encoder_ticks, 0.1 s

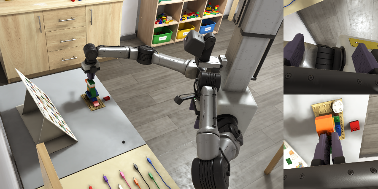R joints 85 33 -75 53 79 -97 78, 687 -340 160, 0 0 -100, -86 -51 0, 8. L joints 128 54 -63 136 149 -108 98, 200 221 427, 1 1 -100, 1 -100 -1, 94. Torso joints 201. Base. Camera 526 1004 1182, -9 -76 -64, -99 2 11
3014,2422,1198,2646,2946,942,2930,8,3500,2665,1328,3596,3746,819,3163,94,201,0,0,2048

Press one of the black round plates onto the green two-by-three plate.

3011,2424,1199,2650,2946,942,2932,20,3501,2665,1329,3596,3748,819,3163,94,201,0,0,2048
